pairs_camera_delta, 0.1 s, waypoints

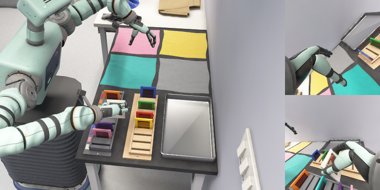R -101 35 1126, 9 -20 98, 99 7 -8, 64, tips 12 2 106, 17 78 106, 3 79 105. L -3 -220 1289, 0 72 70, -99 -8 8, 81, tips 13 10 103, 18 -89 104, 3 -90 105. Base. Camera 973, 0 -72 -70

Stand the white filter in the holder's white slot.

R: position x=-22 y=+19 z=-26 rotation rx=+12.1 ry=+0.8 rz=-0.9 grip=-14 thumb thumb_x=+1 thumb_y=+28 thumb_z=-2 index index_x=-1 index_y=-22 index_z=+0 middle middle_x=+0 middle_y=-9 middle_z=+0 | L: position x=+0 y=+0 z=+0 rotation rx=-0.1 ry=+0.0 rz=-0.1 | base forward=+1 left=+0 turn_left=+0.0
